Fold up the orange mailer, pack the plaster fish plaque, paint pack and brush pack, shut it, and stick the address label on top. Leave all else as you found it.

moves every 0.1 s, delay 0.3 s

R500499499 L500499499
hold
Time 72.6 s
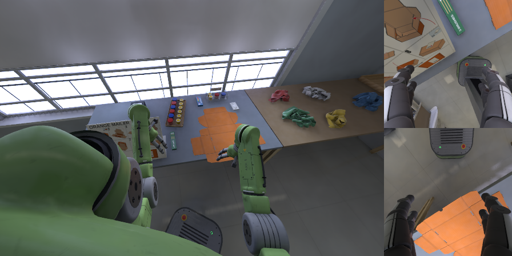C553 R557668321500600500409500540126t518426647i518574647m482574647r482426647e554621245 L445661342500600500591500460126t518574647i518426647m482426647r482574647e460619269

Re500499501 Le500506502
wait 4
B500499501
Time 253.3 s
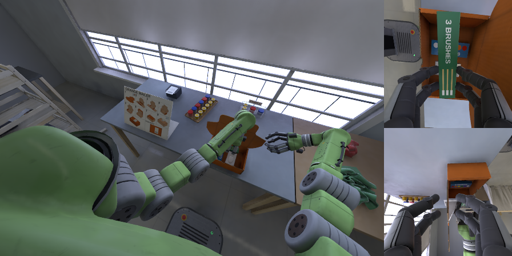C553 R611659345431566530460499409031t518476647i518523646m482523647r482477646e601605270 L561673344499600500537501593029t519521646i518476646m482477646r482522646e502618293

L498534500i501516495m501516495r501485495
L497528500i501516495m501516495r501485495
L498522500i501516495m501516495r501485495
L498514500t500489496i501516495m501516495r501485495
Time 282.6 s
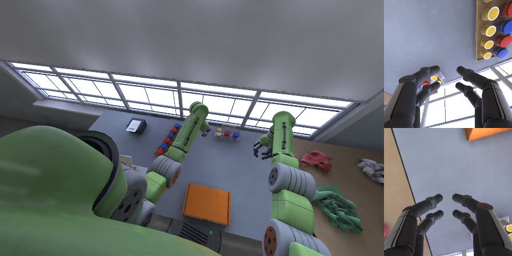C553 R602674334492598481409500541017t518483647i518516646m482517646r482483646e576605273 L516670374511596525422493562032t519524647i518476647m482476647r482524647e476622286

B510503496
hold
hold
L476498506501488496500
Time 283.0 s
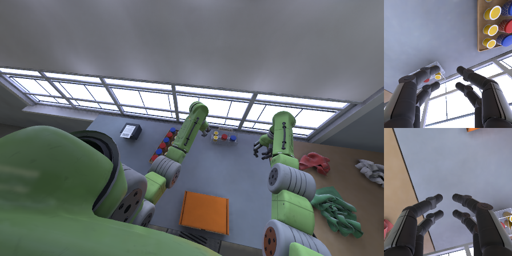C553 R602674334492598481409500541017t518483647i518516646m482517646r482483646e576605274 L516670374511596525422493562032t519524647i518476647m482476647r482524647e476622288

L454499515501476493500
L442500520501471491500
L442500521502470491500
L443500520502470491500
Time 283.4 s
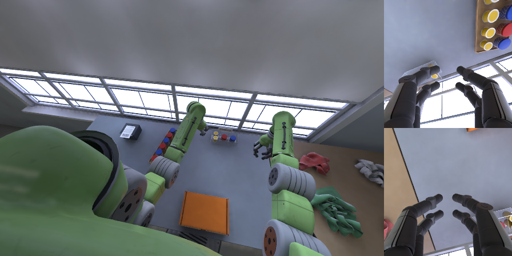C553 R602674334492598481409500541017t518483647i518516646m482517646r482483646e577605276 L510669377512596527415495553032t519524647i518476647m482476647r482524647e475623289

L443499519502470491500
L443498518502471491500
L443498517502471491500
L444498517502471491500
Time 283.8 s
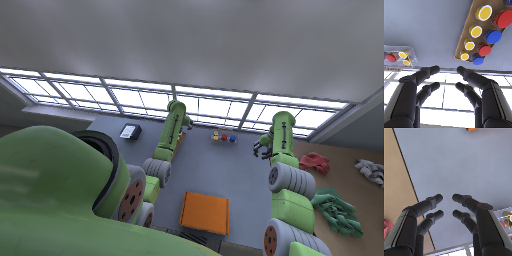C553 R603674334492598481409500541017t518483647i518516646m482517646r482483646e577605275 L487670385512593534401508513032t519524647i518476647m482476647r482524647e468624288

L443499516502471491500
L440501510503474490500
L437503503504476490500
L435504497504478489500
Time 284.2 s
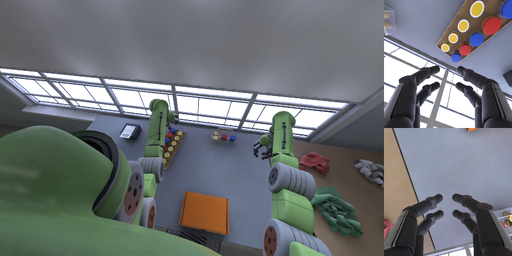C553 R602674335492598481409500541017t518483647i518516646m482517646r482483646e577605276 L462669393509591540407522472032t519524647i518476647m482476647r482524647e461623291

L433504494504480488500
L433505493505480489500
L434506492505480489500
L437507490504481489500
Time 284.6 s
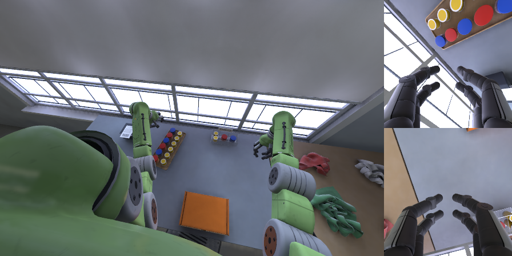C553 R602674334492598481409500541017t518483647i518516646m482517646r482483646e577605275 L436671394509588547426537444032t519524647i518476647m482476647r482524647e454623291

L439509488504483489500
L444512485503484490500
L447513482502485490500
L447513480502486490500
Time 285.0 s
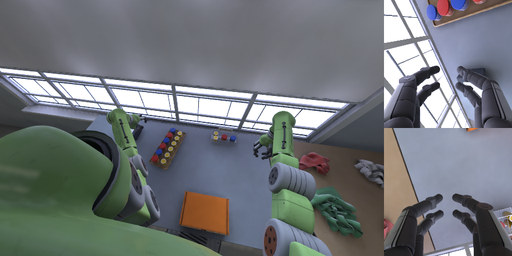C553 R603674335492598481409500541017t518483647i518516646m482517646r482483646e577605276 L409674391509583555452552430032t519524647i518476647m482476647r482524647e444624290

L449514481502487491500
L458517485502489492500
L469520490501491494500
L483524496501494497500
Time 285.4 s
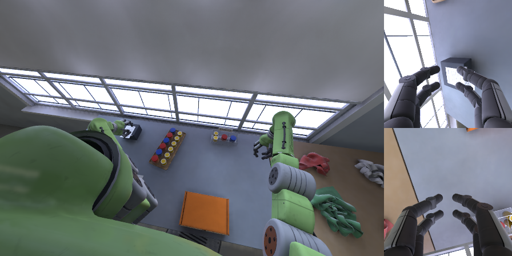C553 R603674334492598481409500541017t518483647i518516646m482517646r482483646e577605276 L386680384510580560476560424032t519524647i518476647m482476647r482524647e434623290

L494524500
L501516501
hold
hold
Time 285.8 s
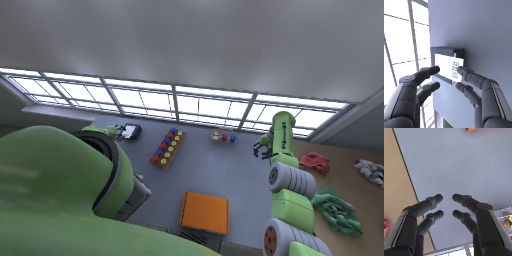C553 R603674335492598481409500541017t518483647i518516646m482517646r482483646e578605276 L375689381510578562489563423032t519524647i518476647m482476647r482524647e425622292

hold
hold
hold
L501499500
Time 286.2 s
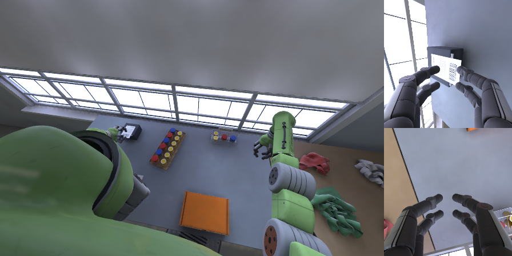C553 R603674334492598481409500541017t518483647i518516646m482517646r482483646e578605276 L375692381509578562489563423032t519524647i518476647m482476647r482524647e425623292

L501498500
hold
hold
hold
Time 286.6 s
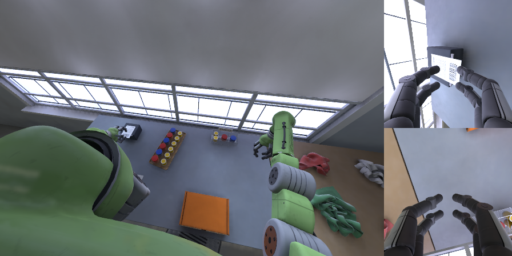C553 R603674335492598481409500541017t518483647i518516646m482517646r482483646e578605276 L375692382509578562489563423032t519524647i518476647m482476647r482524647e425623292

L497508497
L494517497500501500500t500499500i500502500m500501500r500498500
L494520499i500501500r500499500
L496517504t500498500i500503500m500503500r500497500
L500514506t500498500i500504499m500504499r500496499
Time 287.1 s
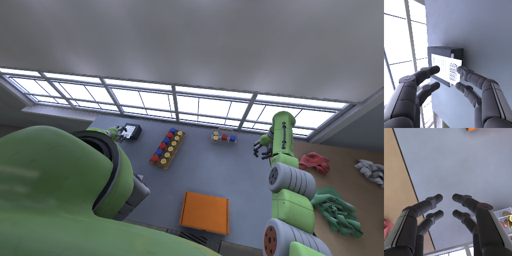C553 R603674335492598481409500541017t518483647i518516646m482517646r482483646e577605276 L374693382509578562489563423032t519524647i518476647m482476647r482524647e424623293

L502510507t500494498i500510497m500509497r500490497
Lt500499499i500502499m500502499r500497499
L501500500t500500501i500498501m500498501r500502501
hold
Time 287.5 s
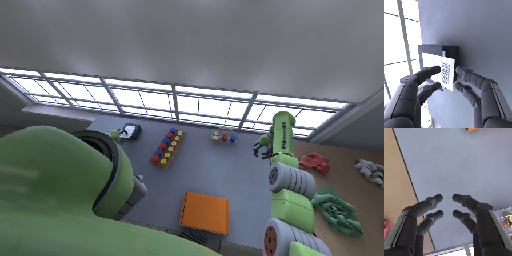C553 R603674334492598481409500541017t518483647i518516646m482517646r482483646e578605276 L373701383510578562488563423027t519522646i518479647m482479646r482521647e420622296

Lt500499501i500500501m500500501r500499501
Lt500495500i500504500m500504500r500496500
Lt500494500i500505500r500495500
Lt500495500i500505500m500504500r500495500
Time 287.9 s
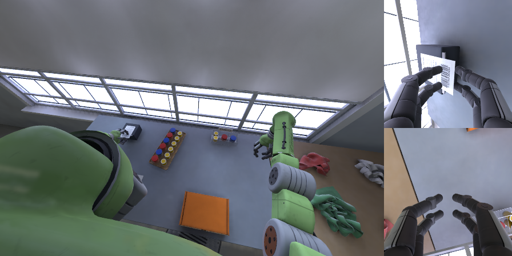C553 R603674334492598481409500541017t518483647i518516646m482517646r482483646e578605276 L373702384510578562488563423024t519521647i518481646m482480646r482519646e419621298

Lt500495500i500505500m500504500r500495500
Lt500495500i500505500m500504500r500495500
Lt500495500i500505500m500504500r500495500
Li500500499m500504500r500495500
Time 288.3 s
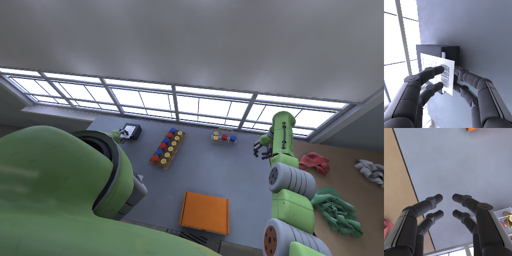C553 R603674334492598481409500541017t518483647i518516646m482517646r482483646e578605276 L373703384509578562488563423014t519515647i518485647m482484646r482515647e419621298

Lt500500499m500504501r500495500
Lt500499499i500502499m500501500r500497499
Lt500494498i500509498m500506497r500494497
Lt500491497i500512496m500510495r500490495
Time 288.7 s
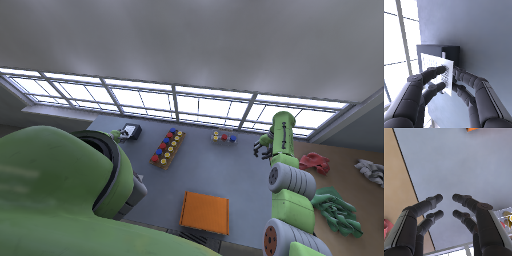C553 R603674335492598481409500541017t518483647i518516646m482517646r482483646e578605276 L373702384509578562488563423006t519510647i518488647m482488646r482509647e419621298

L501499499t500491497i500513495m500512495r500489495
L501494500t500492497i500515494m500513495r500490495
L501488500i500516493m500514494r500490495
L501482500t500494497i500516493m500514494r500489494
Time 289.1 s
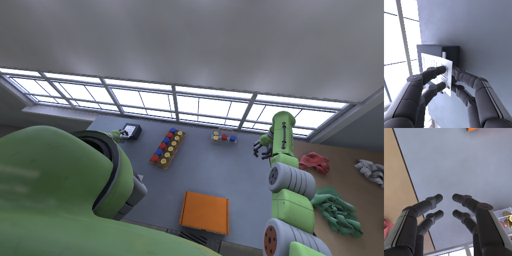C553 R603674335492598481409500541017t518483647i518516646m482517646r482483646e577605276 L373702385509578562488563423003t519507646i518489647m482489646r482506646e419621298

L501478500t500493496m500514493r500487493
L501474501
L502471503r500489494
L502470505i500512494
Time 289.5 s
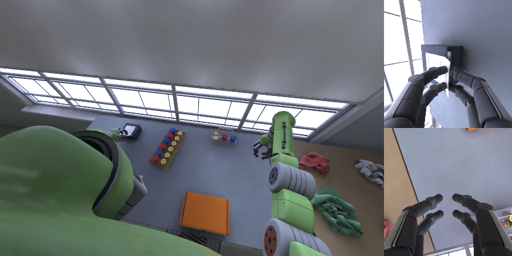C553 R603674334492598481409500541017t518483647i518516646m482517646r482483646e578605275 L373698385510578562488563423000t519505645i518492646m482491646r482504645e420621296

L502469506m500512494
L501468507
L501470506
L502481503
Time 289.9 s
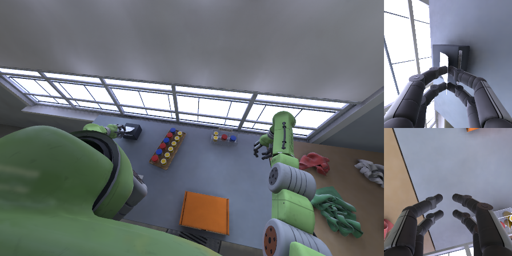C553 R603674335492598481409500541017t518483647i518516646m482517646r482483646e578605276 L373687387509578562488563423000t519505645i518493645m482492645r482504645e422619296

hold
hold
hold
L525495505499501500500
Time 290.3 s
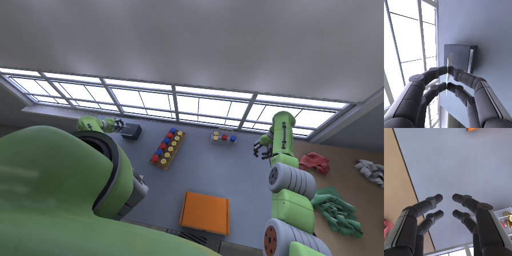C553 R603674334492598481409500541017t518483647i518516646m482517646r482483646e578605275 L374676389509578562488563423000t519505645i518493645m482492645r482504645e423616297

L551490512497502500500
L566488516496502500500
L566488515496502501500
L565490513497503500500
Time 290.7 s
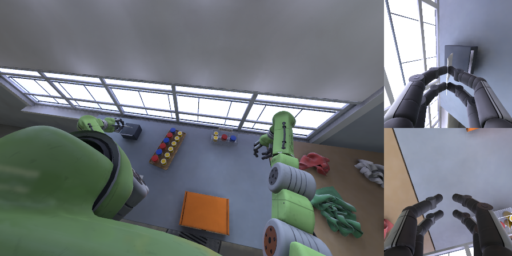C553 R603674334492598481409500541017t518483647i518516646m482517646r482483646e578605276 L377676390510578562488562423000t519505645i518493645m482492645r482504645e425617297

L564492511498503500500
L564496507498503499500
L565498503498503499500
L566498502
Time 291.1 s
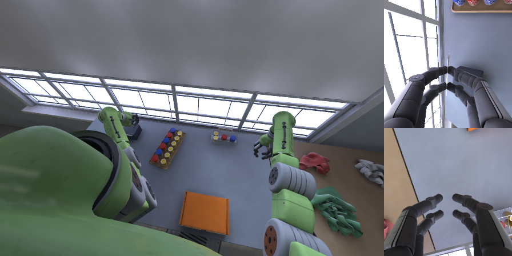C553 R603674334492598481409500541017t518483647i518516646m482517646r482483646e577605276 L404671397511582557485558420000t519505645i518493645m482492645r482504645e438619296

L567498501499502499500
L567499499499503499500
L566498496500503499500
L563497489501503500500
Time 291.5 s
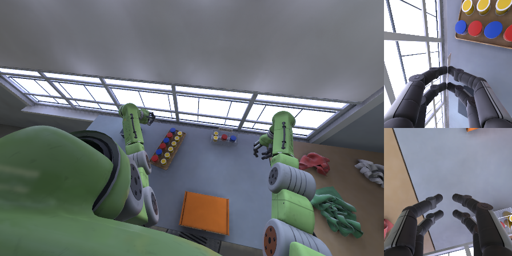C553 R603674334492598481409500541017t518483647i518516646m482517646r482483646e577605276 L431671400513583554482556419000t519505645i518493645m482492645r482504645e450621293

L561496481502503500500
L561496475
L561495473502502499500
L560495473503502499500
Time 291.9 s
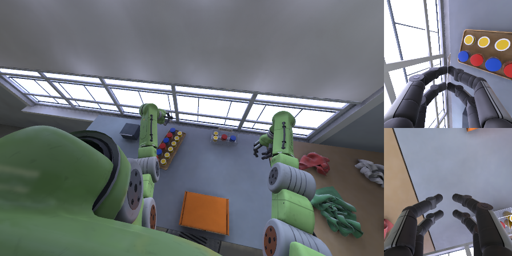C553 R602674334492598481409500541017t518483647i518516646m482517646r482483646e577605275 L458670399515583553480555419000t519505645i518493645m482492645r482504645e458622288

L560496473503503500500
L560495473502503500500
L560495473502502499500
L560495473502502499500
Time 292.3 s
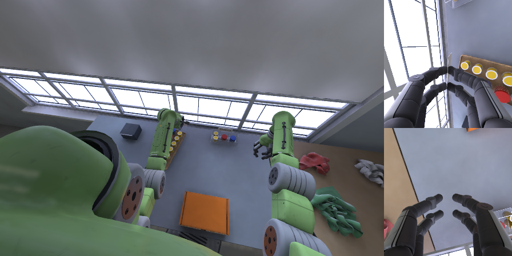C553 R602674335492598481409500541017t518483647i518516646m482517646r482483646e577605276 L483668389516582556478558422000t519505645i518493645m482492645r482504645e464624277

L556496475502502500500
L536497483
L513499493501501499500
hold
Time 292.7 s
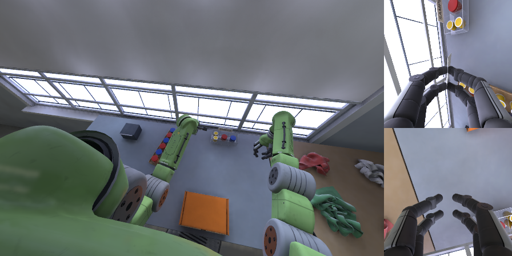C553 R602674335492598481409500541017t518483647i518516646m482517646r482483646e577605276 L509666378517580558475560424000t519505645i518493645m482492645r482504645e467624271

hold
hold
hold
Li500513493r500489495
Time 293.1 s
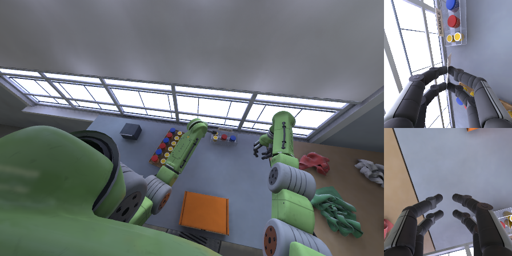C553 R602674335492598481409500541017t518483647i518516646m482517646r482483646e577605276 L518666374518579559474562426000t519505645i518493645m482492645r482504645e468624270

L498499499
hold
hold
hold
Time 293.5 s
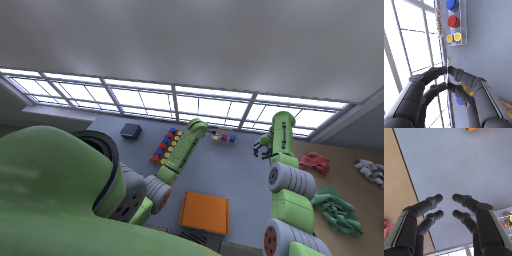C553 R602674335492598481409500541017t518483647i518516646m482517646r482483646e577605276 L518666374519579559474562426000t519505645i518493645m482492645r482504645e468624270

B498500501
B490500503
B478500506
L498498496500500500500 B466500510
L497496494 B456500513
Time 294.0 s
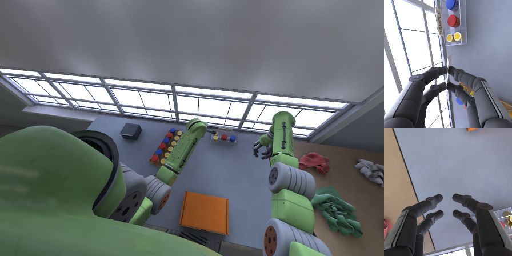C553 R602674334492598481409500541017t518483647i518516646m482517646r482483646e577605276 L518666374518579559474562426000t519505645i518493645m482492645r482504645e468624270

B447500516
B439500518
B435500520
B432500521
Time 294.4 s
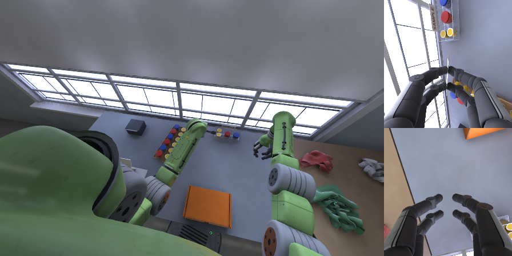C553 R602674333491598481409500541017t518483647i518516646m482517646r482483646e575605273 L517666373518579558474561425000t519505645i518493645m482492645r482504645e467624267

B432500521
B433500520
B437500519
B442500518
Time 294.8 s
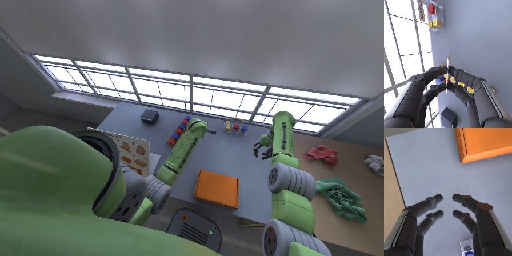C553 R602674334492598481409500541017t518483647i518516646m482517646r482483646e577605276 L518666374518579559474561425000t519505645i518493645m482492645r482504645e469624270

B450500515
B459500512
B470500509
B481500506
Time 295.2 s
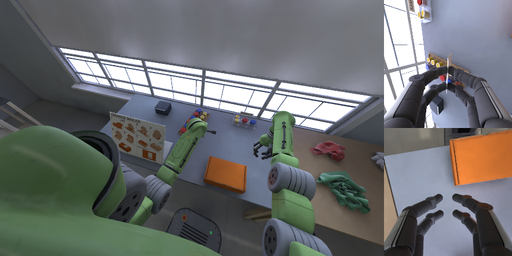C553 R603674335492598481409500541017t518483647i518516646m482517646r482483646e578605277 L518666375519579559474562426000t519505645i518493645m482492645r482504645e469624271

hold
hold
hold
hold
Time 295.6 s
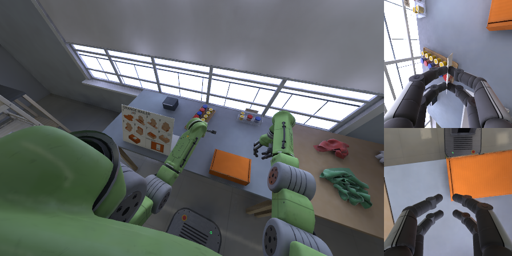C553 R603674336492598481409500541017t518483647i518516646m482517646r482483646e578605278 L518666375519579559474562426000t519505645i518493645m482492645r482504645e470624273

hold
hold
hold
hold
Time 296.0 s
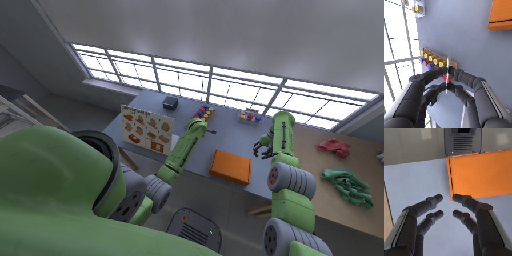C553 R602675334491598480409500541017t518483647i518516646m482517646r482483646e577605275 L518666374518579558474561425000t519505645i518493645m482492645r482504645e468624270

hold
L503501498
L518503483501500499500
L533506467503500499500
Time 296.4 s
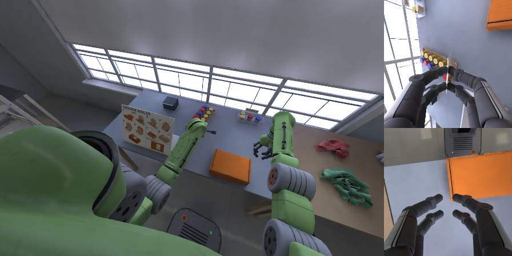C553 R603674335492598481409500541017t518483647i518516646m482517646r482483646e577605276 L518666374518579559474562426000t519505645i518493645m482492645r482504645e469624271

L542508458503500499500
L544508457503500498500
L544508459503501498500
L543509460503501498500
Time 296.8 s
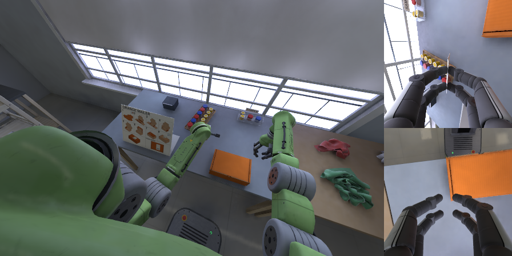C553 R602674334492598481409500541017t518483647i518516646m482517646r482483646e577605275 L525667368519578560475563426000t519505645i518493645m482492645r482504645e468625267

L543509460503501498500
L543509459503501498500
L543509458503500498500
L542508460503500498500
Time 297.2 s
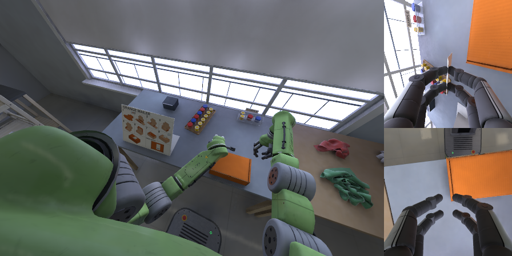C553 R602674335492598481409500541017t518483647i518516646m482517646r482483646e577605276 L543671352520574564476567430000t519505645i518493645m482492645r482504645e469626265

L536510465
L528514472501501499500
L516519483
L505522491
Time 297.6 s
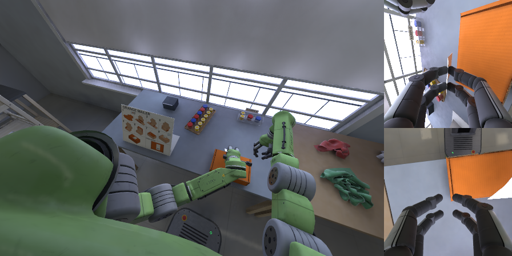C553 R602674335492598481409500541017t518483647i518516646m482517646r482483646e577605276 L562675335522571567477571433000t519505645i518493645m482492645r482504645e476628264

L498522493
R498502497500499500500 L496521491
R499519489500496500500 L495521490
R498535481500493500500 L495522490
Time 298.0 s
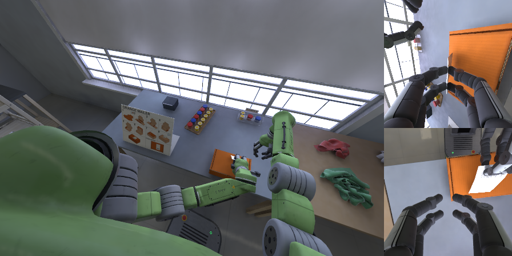C553 R602674335492598481409500541017t518483647i518516646m482517646r482483646e576605276 L570682327522570568477572434000t519505645i518493645m482492645r482504645e481629264

R486536486500494500500 L496522492
R472526498501496500500 L497521493t500494498i500509496m500510496r500492497
R460518508 L498513496t500498499i500503499m500503499r500497499
R454514512 Lt500501500i500499500m500499500r500501500
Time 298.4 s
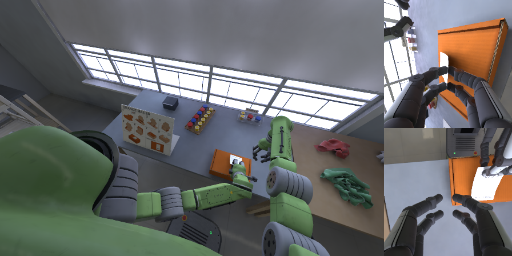C553 R602682331492598480407500536017t518483647i518516646m482517646r482483646e576610273 L569692323523570568477572434000t519505645i518493645m482492645r482504645e481631263

R454512512 Lt500501500i500499500m500499500
R458513510500500500500 Lt500502500i500498500m500498500r500502500
R467515507 Lt500503500i500498500m500498500r500503500
R478516504 L499498500t500507500i500494500m500494500r500508500
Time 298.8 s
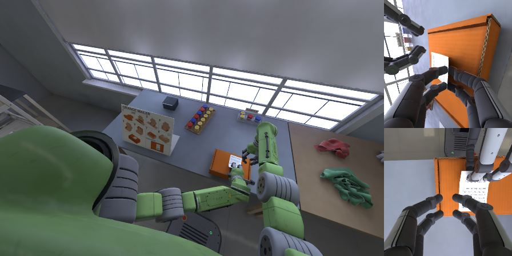C553 R588691333493598480405500532017t518483647i518516646m482517646r482483646e569615273 L568698322523570568477572434000t519506645i518492646m482491646r482505645e481633263

R488517501 L500497500t500509501r500511501
R495515500 L500497501t500509501i500495501m500496501r500511501
R498512498 Lt500507501i500497501m500498501r500509501
Rm500503502 Lt500505501i500498501r500506501
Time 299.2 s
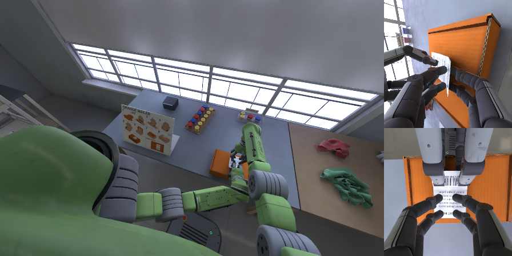C553 R574698336493598480405500532017t518483647i518516646m482517646r482483646e564616275 L568697322523570568477571434004t519510645i518490645m482488646r482508645e481633263

Rm500504503r500500502 L500501499500500500500m500499500
Rm500505503 Lt500498499i500503499m500504499r500497499
Lt500493498i500509497m500509497r500490497
Rm500506504r500500503 L500499499t500490497i500513495m500513495r500485495
